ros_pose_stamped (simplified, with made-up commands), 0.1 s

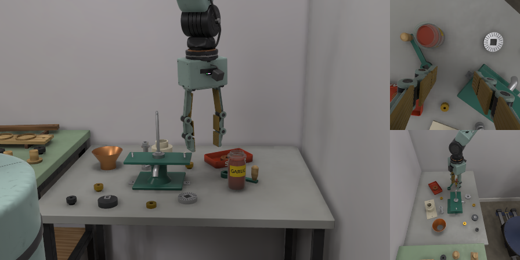R 346 -778 137, 1 -3 -100, 27 96 -3, 73. Base. Camera -550 45 512, 72 -64 -27, -66 -75 -1
pose: {position: {x: 0.3462, y: -0.7778, z: 0.1373}, orientation: {x: 0.135, y: 0.991, z: -0.015, w: 0.006}}
gripper: {position: 0.0734}
base: {forward: 0.0000, left: 0.0000, turn_left: 0.000}

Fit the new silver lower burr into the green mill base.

pose: {position: {x: 0.3230, y: -0.7273, z: 0.1403}, orientation: {x: 0.139, y: 0.990, z: -0.003, w: 0.001}}
base: {forward: -0.0001, left: -0.0001, turn_left: 0.000}
